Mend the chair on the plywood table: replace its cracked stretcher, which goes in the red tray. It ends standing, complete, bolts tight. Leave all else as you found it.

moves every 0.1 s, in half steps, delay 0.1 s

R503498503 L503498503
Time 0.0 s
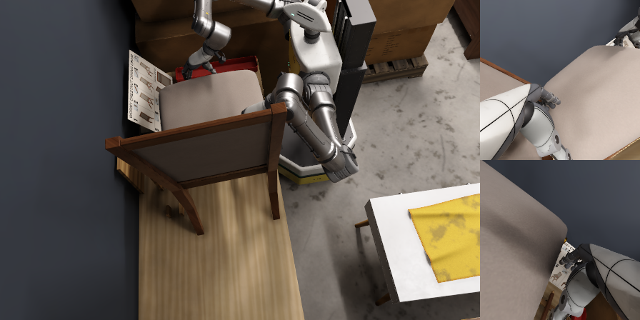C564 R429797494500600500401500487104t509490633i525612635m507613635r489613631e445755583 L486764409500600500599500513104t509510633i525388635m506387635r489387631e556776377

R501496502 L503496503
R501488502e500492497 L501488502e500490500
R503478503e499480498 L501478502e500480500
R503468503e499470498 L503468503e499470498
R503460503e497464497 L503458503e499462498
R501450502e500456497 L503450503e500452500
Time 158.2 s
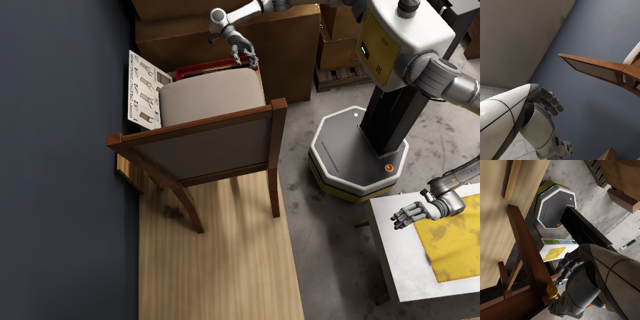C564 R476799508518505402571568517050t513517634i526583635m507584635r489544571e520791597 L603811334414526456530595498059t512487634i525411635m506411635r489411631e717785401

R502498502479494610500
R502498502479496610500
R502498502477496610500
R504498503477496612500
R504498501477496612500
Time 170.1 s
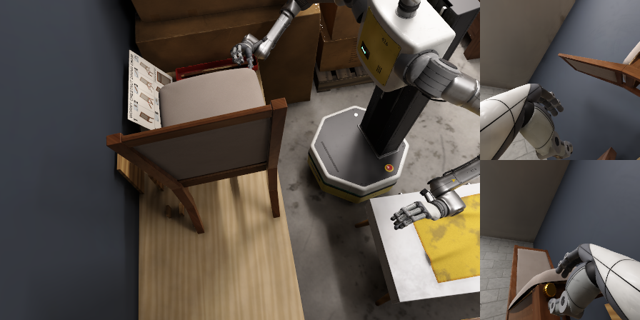C564 R476799508517500401450414492049t513518634i525583635m507583635r489543571e546804611 L603811335414527456530595498059t512487634i525411635m506411635r489411631e717785401

R502500498479498612500
R503500496479498612500
R502498498481498614500
R502498498481498614500
R502498498481498612500
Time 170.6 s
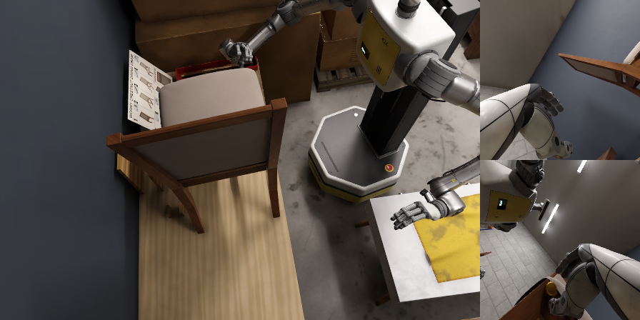C564 R476799508516499401547412509049t513518634i525583635m507583635r489543571e529808592 L603811334414527456530595498059t512487634i525411635m506411635r489411631e717785401

R502496498481498612500
R502496500483498613500
R502496502483498613500
R500496502483500615500e482450528
R500498502483500615500
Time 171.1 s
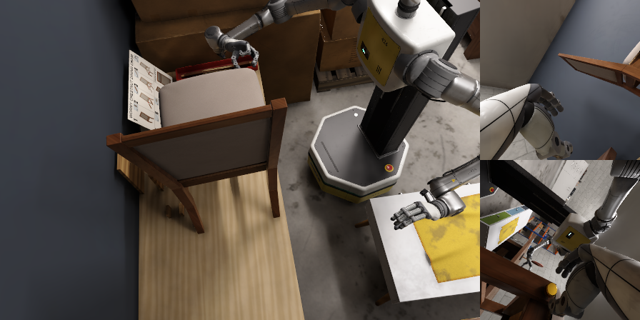C564 R476799508517498402598495517049t513518634i525583635m507583635r489543571e518799586 L603811334414526456530595498059t512487634i525411635m506411635r489411631e717785401

R502498502483500613500
R502498502483500613500
R502498502481500612500
R502498502481502614500
R502498502481502612500
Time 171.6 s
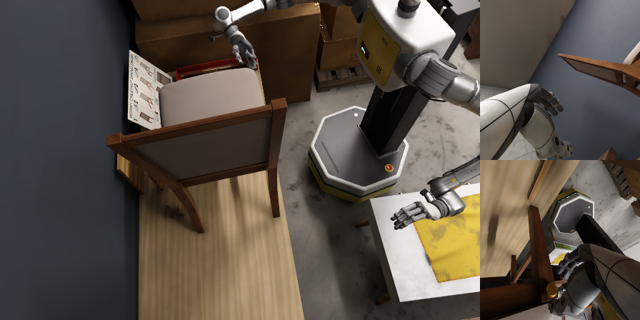C564 R476799508518498402554584509049t513518634i525583635m507583635r489543571e522791600 L603811334414526456530595498059t512487634i525411635m506411635r489411631e717785401

R502496502481502612500
R502496500481502612500
R502498500479502612500
R504498501479502612500
R504498501477504612500e600604479
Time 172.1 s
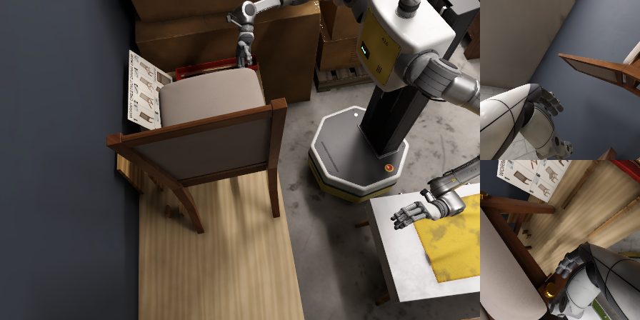C564 R476799508519499402458590491049t513518634i525583635m507583635r489543571e540799611 L603811335414526456530595498059t512487634i525411635m506411635r489411631e717785401

R502498500477504612500e603630437
R502500502477504612500
R502500500477504610500
R502502500482504592500
R500502500487504551500
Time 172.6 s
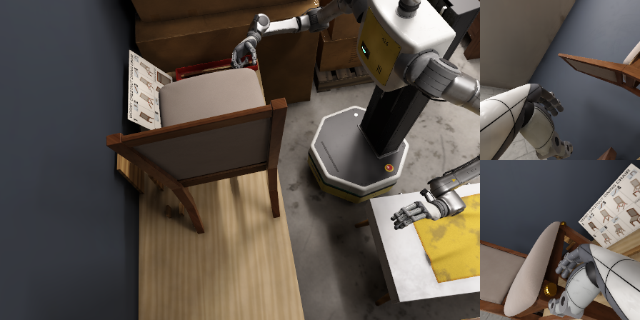C564 R476799508519500402402511481049t513518634i525583635m507583635r489543571e563828595 L603811335414526456530595498059t512487634i525411635m506411635r489411631e717785401

hold
hold
hold
R504498486500500500500t500503500i500497500m500497500
R508496473t501506500i500494500m500494500
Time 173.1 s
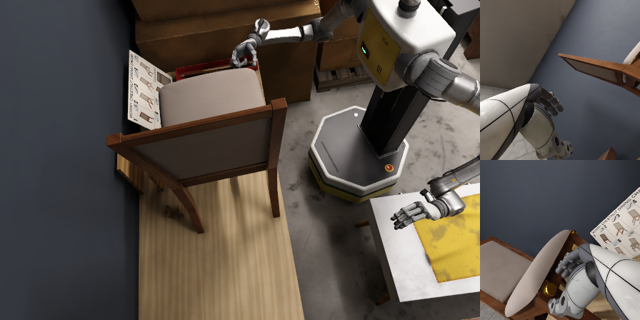C564 R476799508518499402402497482049t513518634i525583635m507583635r489543571e568835585 L603811335414526456530595498059t512487634i525411635m506411635r489411631e717785401

R508496469500498500500t501509500i500491500m500491500
R507498475t502510500i500490500m500490500
R504498482t502510500i500489500m500489500
R504498488t501509500i500495500m500495500
Rt501507500i500495500m500495500
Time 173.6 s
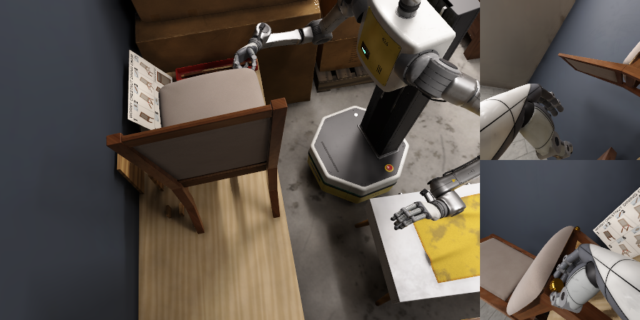C564 R477798501519499402402497481023t515530634i525569636m507570636r489543571e567835583 L603811334414526456530595498059t512487634i525411635m506411635r489411631e717785401

Rt500505499i500496499m500496499
Rt502519493i499489496m499489495r500500497
Rt503533486i497483493m499483491
Rt504536484i497482493m499482491r500500497
Rt504537484i497481493m499481492r500500497
Rt504536484r500500497
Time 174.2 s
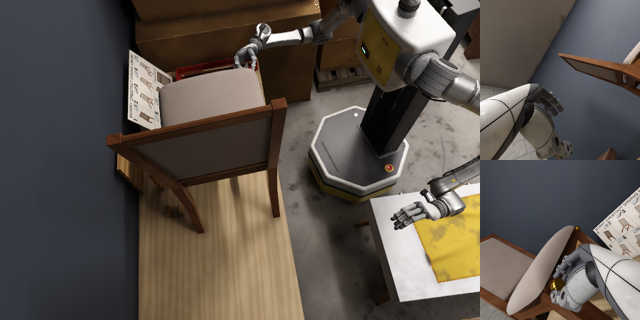C564 R478798500519499402402497481019t516532634i525567635m507568635r489543568e566835583 L603812334414526456530595498059t512487634i525411635m506411635r489411631e717785401

Rt504536484r500500497
Rt504536484m499481491r500501497
R500498500500500498500t504536484r500501497
R500498500504500482500t504536484r500501497
R502498500507500461500t504536484e476464557
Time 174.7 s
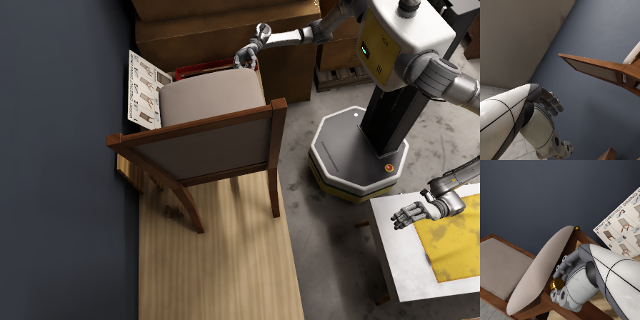C564 R478798500518499402402498482019t516532634i526567635m507568635r489544563e566835583 L603811334414526456530595498059t512487634i525411635m506411635r489411631e717785401

R502498500513498433500t504536484r500501498
R502498500516498409500t504536484e429410595
R502498500520498396500t504536484r500502499
R502498500523500390500t504536484
R502498500523500388500t504536484
